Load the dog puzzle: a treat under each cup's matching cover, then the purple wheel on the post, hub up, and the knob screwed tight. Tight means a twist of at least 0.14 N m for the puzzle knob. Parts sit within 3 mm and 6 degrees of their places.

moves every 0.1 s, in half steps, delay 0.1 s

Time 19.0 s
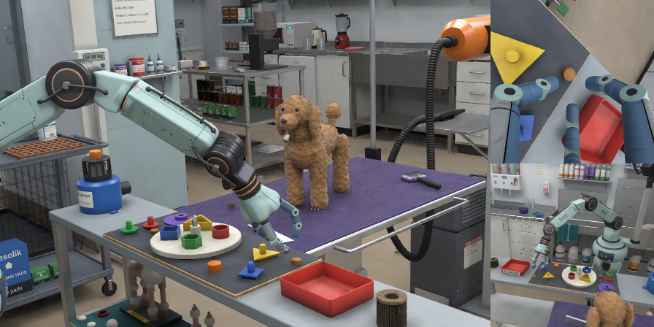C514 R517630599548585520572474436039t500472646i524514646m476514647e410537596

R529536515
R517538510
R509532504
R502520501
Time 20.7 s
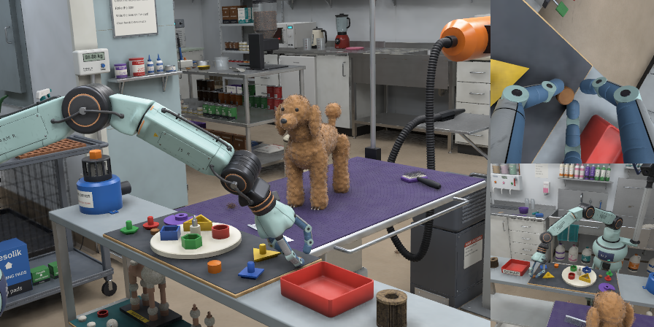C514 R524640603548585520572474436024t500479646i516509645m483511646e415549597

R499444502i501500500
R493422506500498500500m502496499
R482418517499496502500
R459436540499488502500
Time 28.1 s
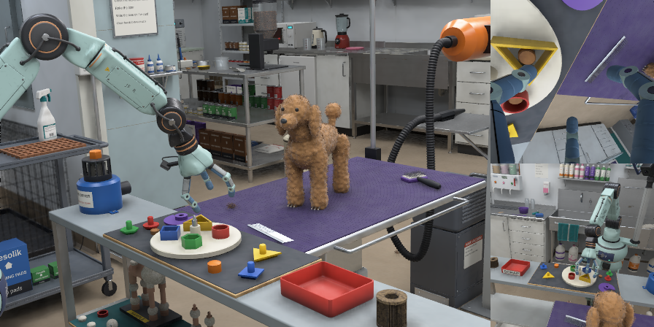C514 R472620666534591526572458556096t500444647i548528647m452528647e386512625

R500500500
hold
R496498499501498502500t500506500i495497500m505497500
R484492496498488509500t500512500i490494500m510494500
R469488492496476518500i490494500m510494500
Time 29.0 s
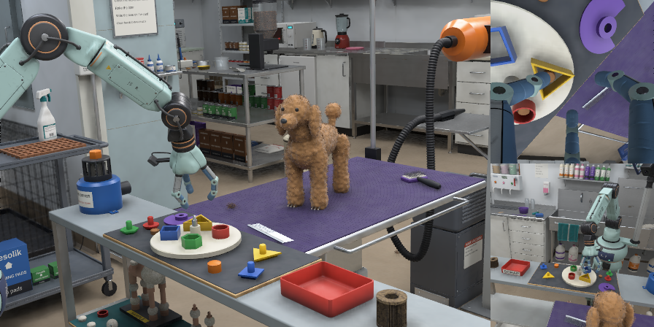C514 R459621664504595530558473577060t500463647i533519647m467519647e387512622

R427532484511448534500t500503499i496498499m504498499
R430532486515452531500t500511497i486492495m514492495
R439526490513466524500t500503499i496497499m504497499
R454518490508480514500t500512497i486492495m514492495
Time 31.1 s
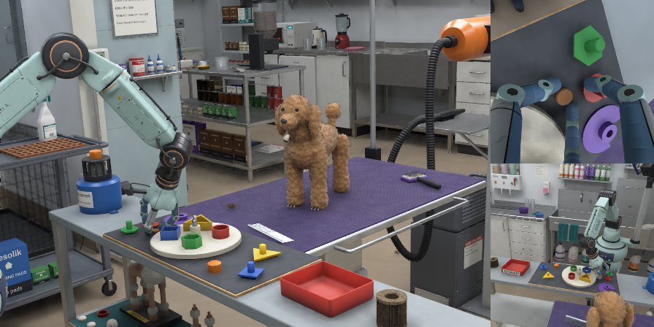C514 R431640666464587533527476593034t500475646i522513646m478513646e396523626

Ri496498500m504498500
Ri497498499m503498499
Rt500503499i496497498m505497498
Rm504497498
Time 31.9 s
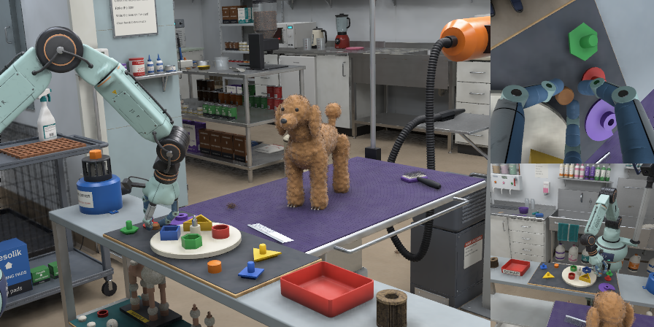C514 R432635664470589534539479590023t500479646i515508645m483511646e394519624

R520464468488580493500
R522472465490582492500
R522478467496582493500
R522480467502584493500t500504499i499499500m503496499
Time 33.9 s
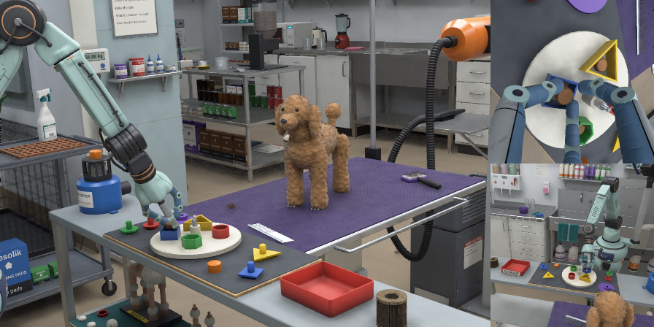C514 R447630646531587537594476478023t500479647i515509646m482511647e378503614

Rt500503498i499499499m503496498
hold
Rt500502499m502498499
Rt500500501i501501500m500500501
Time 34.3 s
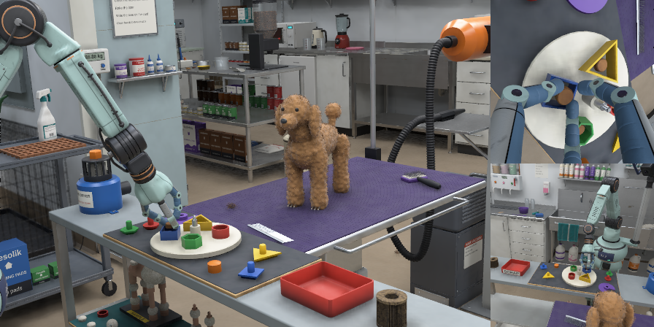C514 R447629646531587537594476478023t500479646i514508645m482511647e378503614

Rt500498501i503502501m498501501
Rt500496500i505503501m496502500
Rt500494500i506504501m495502499
Rt500496500i505503501m497502499
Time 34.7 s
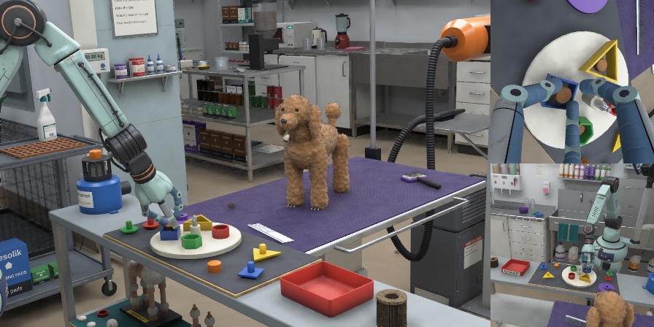C514 R447629646531587537594476478029t500476647i518510646m479512647e378503614

Ri504502501
hold
Ri502501500
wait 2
R486486516500494500500t500503499i497499499m502498499
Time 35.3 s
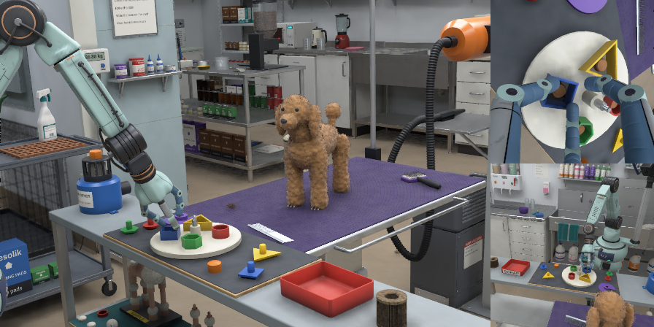C514 R447629646531587537594476478037t500473647i523513646m477514647e378503614

R471474537500488500500t500508497i491495496m509494496
R452478559500482500500t500503499i497498499m503498499
R437494575500476500500t500507498i492495497m509495497
R435504580500474500500t500500501i501500501m500500501
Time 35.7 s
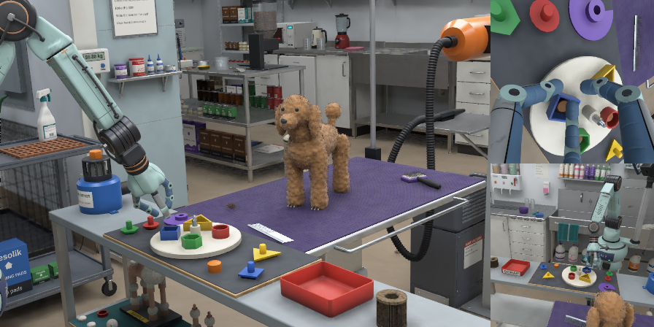C514 R439626655528587540596475488026t500478645i517510644m482510644e374500615

R440506576502476499500t500505498i494497498m506497498
R452508559502484499500t500495502i506503503m494503503
R465508540501492502500
R481504522501496502500t500495502
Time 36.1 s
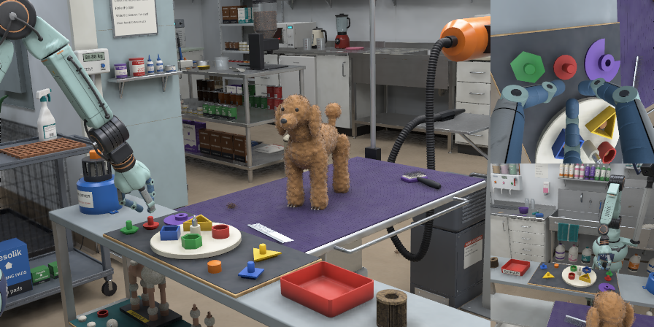C514 R427627670522587544597475501024t500479645i517510645m483510645e370500621

hold
hold
hold
R512514520
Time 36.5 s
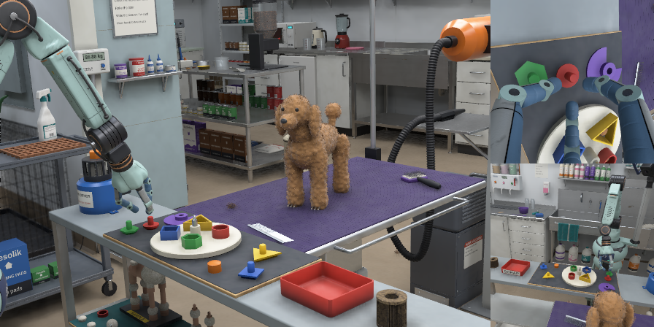C514 R425627671521587544597475502032t500476647i521512647m479512647e370500622

R523528537
R520540534
R509540518
R503526505
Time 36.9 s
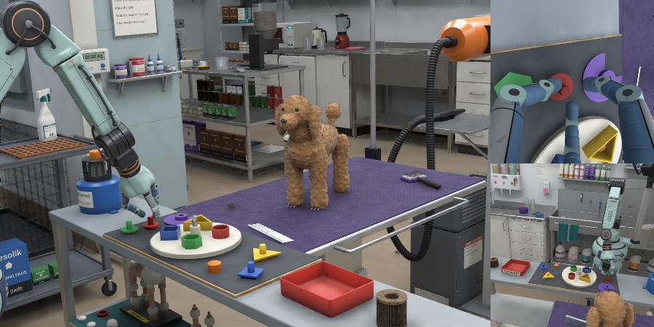C514 R428634678521587544597476503032t500476647i521512647m479512647e375504626

hold
R500500500
hold
hold
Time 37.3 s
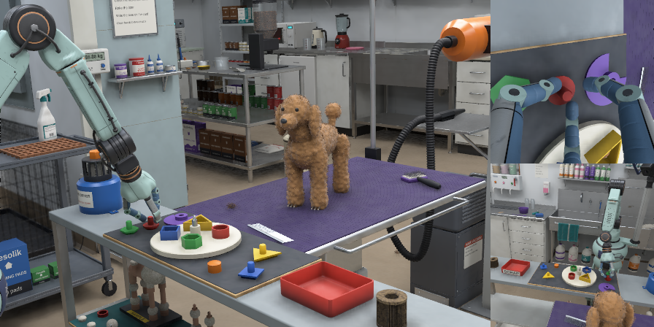C514 R429636678521587544597475502032t500476647i521512647m479512647e378506628

Rt500505500i496498500m505498500
hold
Rt500505500i495498500m505497500
Rt500505500i495498500m505497500
Rt500502500i498499500m501499500
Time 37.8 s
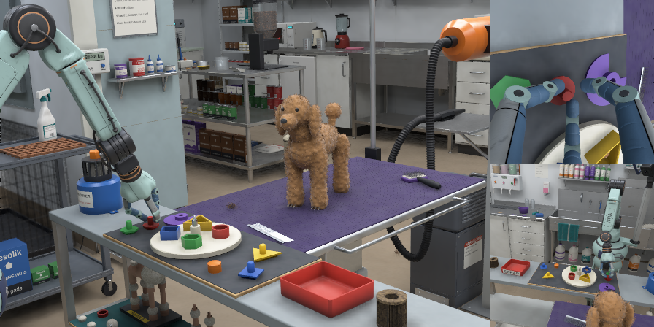C514 R429636678521587544597475502023t500481647i517510647m484510647e378506628

Rt500504499i495497498m505497498
Rt500506497i492495496m509495495
Rt500508496i490494495m511493494
R500496500t500508496i493496496
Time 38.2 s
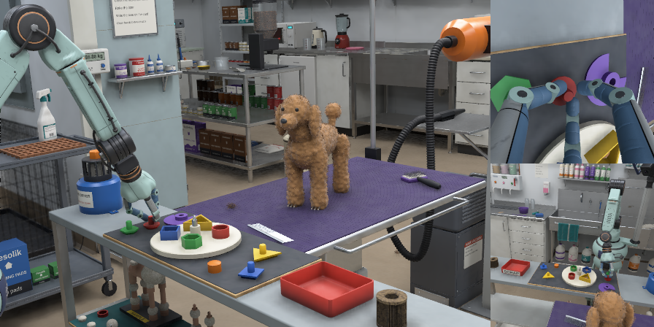C514 R429636678521587544597475502014t500484646i512507645m487509646e378506628

R500472500t500508497m508491496
R500446500
R503428497m507491496
R511420493500504500500i498499499m506490495
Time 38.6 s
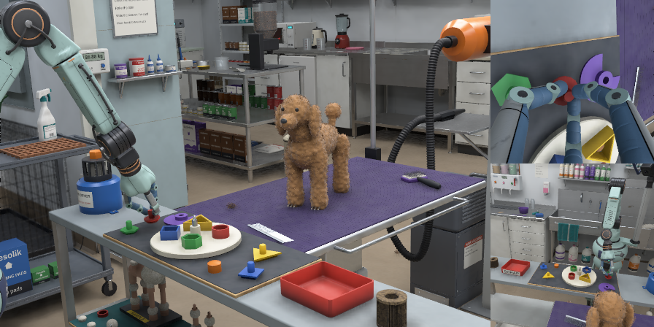C514 R429630678521587544597475502009t500485646i507504643m489509646e374503626

R533430477500510500500t500507497i499499500m505491496
R557446458498518501500t500506497i500500501m504491496
R578472444498524501500m503492496
R589492437499526502500t500505498i501501500m503492497
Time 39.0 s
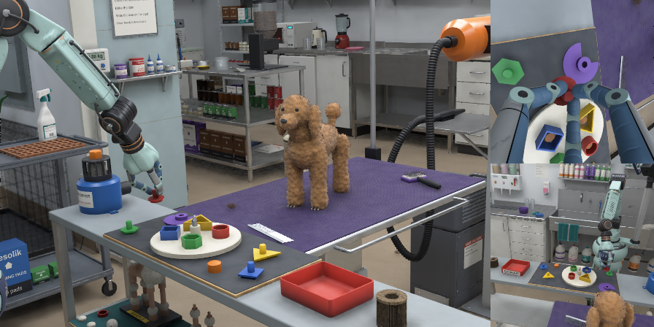C514 R435615673524587542597475496010t500484646i507504643m488509646e367498620

R592502436498528501500m503493498
R592500434499528498500i501500500
R588500435499528498500t500506497i500499500m505493497
R588502435499528498500
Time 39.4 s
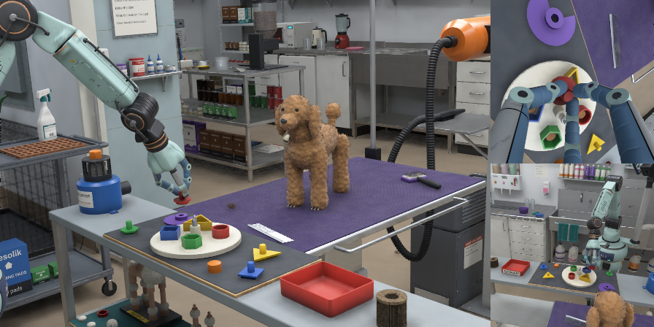C514 R456614659531588536594476476011t500484647i508505643m487508647e374501617

R583512440501524498500
R575522449501520498500t500505498
R554530463499514498500
R531534477
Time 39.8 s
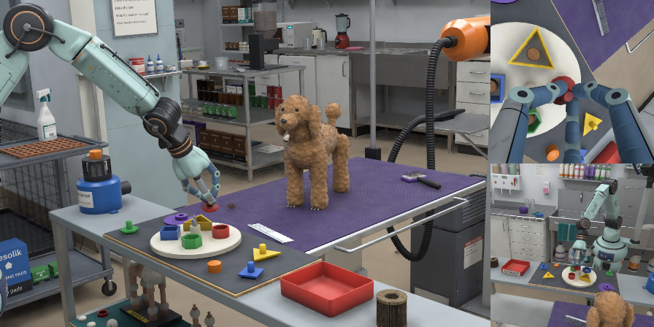C514 R474617645538587531588476460011t500484646i508504643m487508647e384507614

R512522491
hold
hold
hold
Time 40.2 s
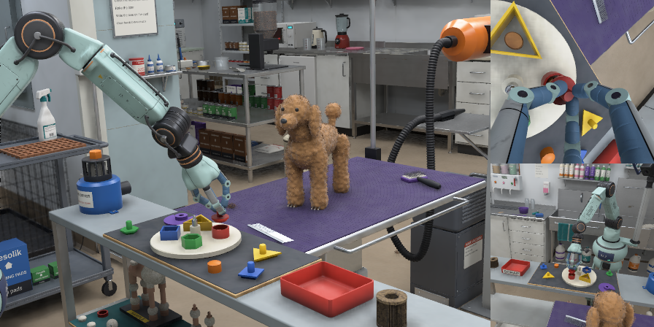C514 R478621642539587529587475457011t500484646i508504643m487508647e388511614

Ri500501500
R500500500m505493497
R500508500
R500524500
R498532501
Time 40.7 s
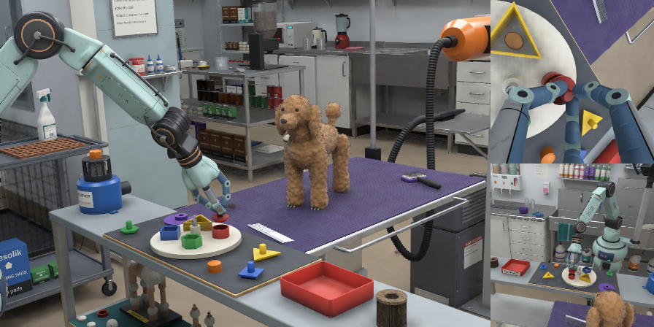C514 R478622642539587529587475457011t500484646i508505643m487508647e388511614

R500528500
R500518500
hold
hold
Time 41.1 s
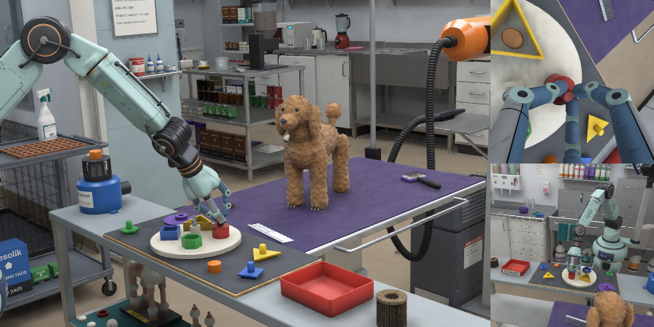C514 R478627642539587529587475457011t500484646i508505643m487508647e391513614

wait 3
Rt500502499m502496498
R500500500t500499500m500499500
Rt500498500i502501500m498501500
Rt500496500i504502500m496502500
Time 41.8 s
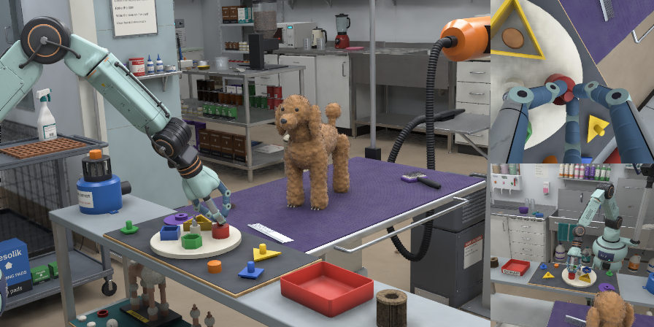C514 R478628642539587529587475457012t500483647i508505643m486508647e391513614

Rt500493500i508505502m492504500
Ri509505502
Rt500497500i508504502m496502500
R501492496i505503502
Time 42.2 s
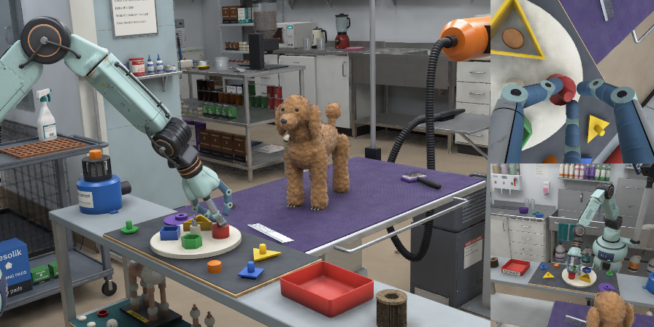C514 R478628642539587529587475457026t500477647i515509645m480512647e391513614

R505468480500502500500i503502501
R509454456500506500500i502501501
R516466421502510499500
R521486395502514499500
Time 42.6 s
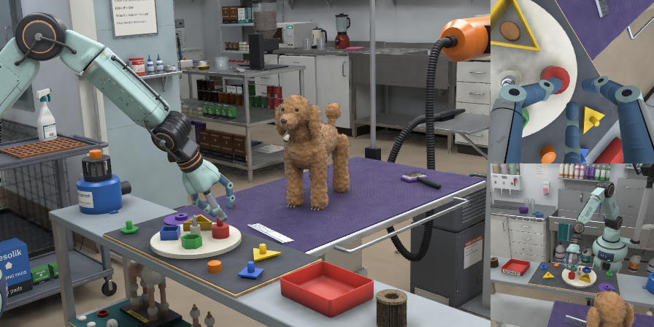C514 R479622638540587528586475456031t500476647i520512646m479512647e389511612

R525496386500516500500
R526498381499516498500
R525500379499516498500
R523504384499514498500
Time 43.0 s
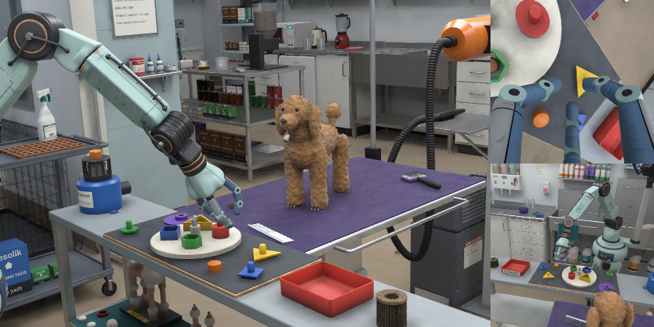C514 R485620613543587525580475446032t500476647i520512647m479512647e390511602

R523514392499512498500
R519526408499512498500
R513536434
R507536463
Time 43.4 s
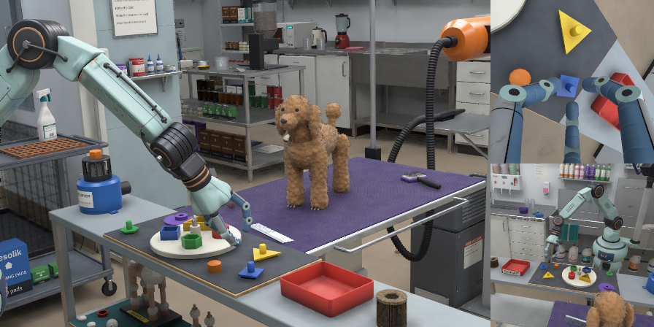C514 R489623590546586521575475439032t500476647i520512647m479512647e394515593

R503522487500502500500
hold
hold
hold
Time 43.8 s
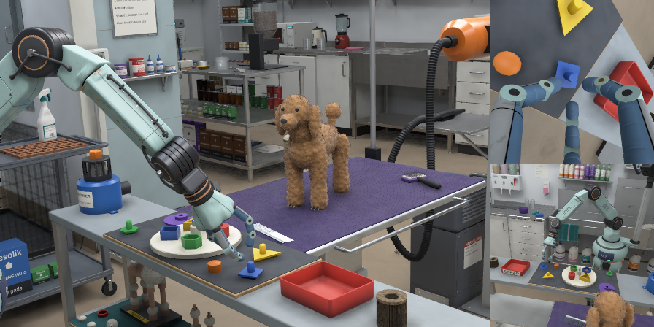C514 R490628585547586520574474437032t500476647i520512647m479512647e396519590

hold
R509512504
R519522507
R523528510
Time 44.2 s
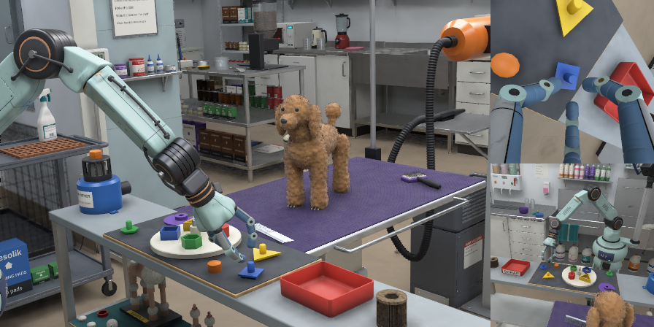C514 R492629586547586520574474437032t500476647i520512647m479512647e397520590

R522528511
R521524509
R517520508
R509512504
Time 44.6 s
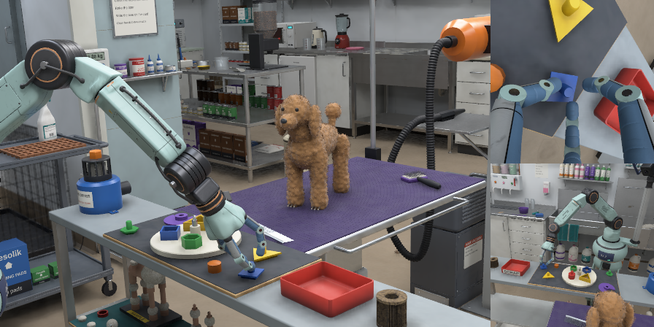C514 R496635588547586520574474437032t500476647i520512647m479512647e402525591

hold
hold
hold
Rt500505500i496498500m505497500
hold
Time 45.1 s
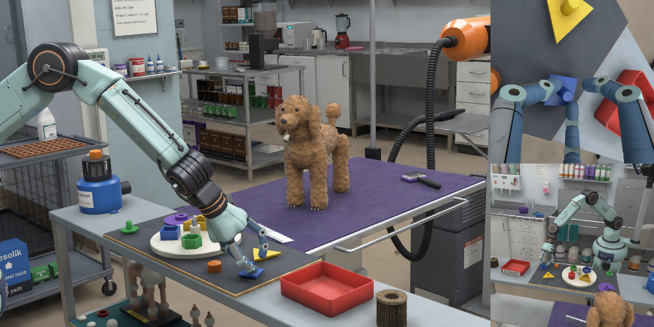C514 R497636588547586520574474437032t500476647i520512647m479512647e403527591

Rt500505500i496497500m505497500
Rt500505500i496497500m505497500
Rt500502499i497498499m503498499
Rt500505498i493496497m507496497
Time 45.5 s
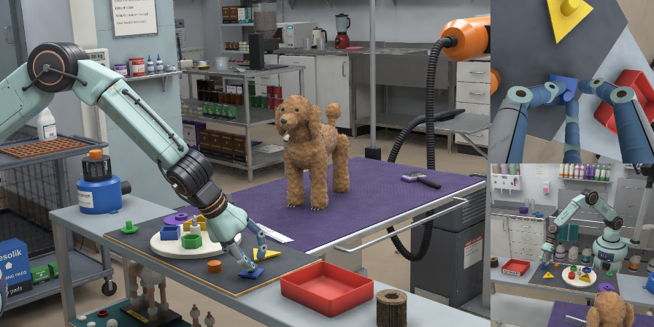C514 R497636588547586520574474437019t500483647i515508647m485509647e403526591

Rt500508496i490495495m511494494
Rt500509496i491495495m510493494
R500484500
R500454500i497498499m507491496
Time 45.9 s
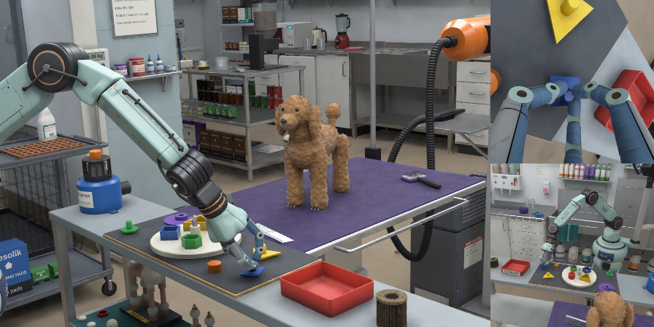C514 R497636588547586520574474437010t500484646i507504643m489509645e403526591

R494430508500498500500m506491496
R481418522501494502500t500505499i501501501m503492498
R462432543501492502500t500505498m503492497
R438460571500488500500i500500499
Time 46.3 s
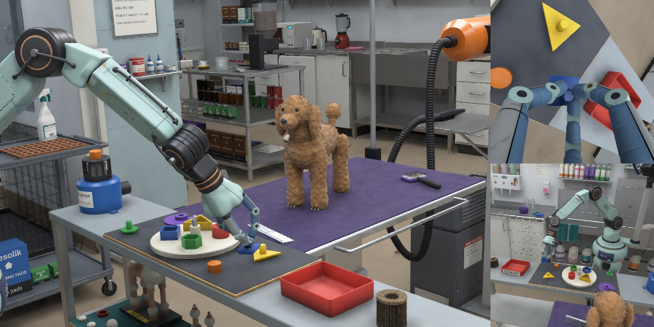C514 R494620591546586521575475439010t500484646i507504643m488509646e397519592

R424484587500484500500t500507497i498499499m505492496
R419494590501482502500
R419500590501482502500t500508497i497498499m507491496
R419502590501482502500t500508496m507491495
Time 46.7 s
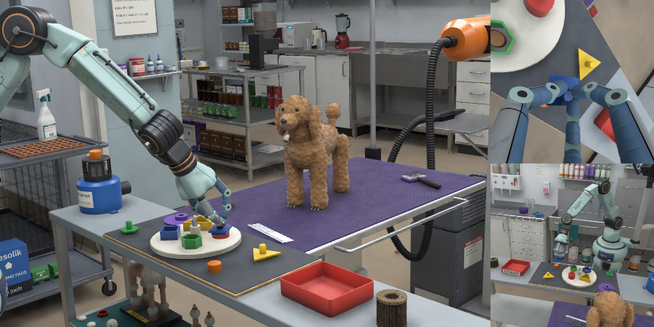C514 R478617610544586526582474448010t500484646i507504643m488508646e386508600

R417500593501482502500
R417498593501482502500t500506497i500500499m505491496
R419502590500482500500
R424506585502484499500
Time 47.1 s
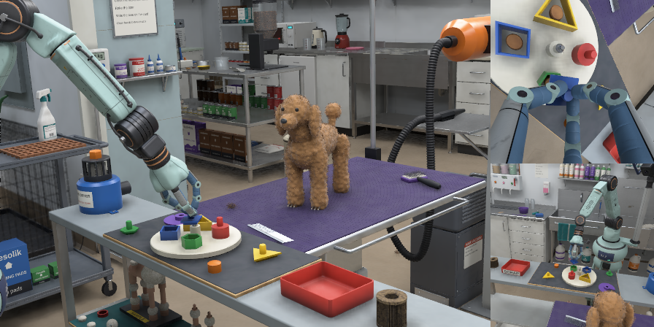C514 R459617630540586532588474460010t500484646i506504642m487508646e376501607

R435512574502486501500t500508497i499499500
R453522554t500508496i498499499m507491495
R472522533500496500500
hold
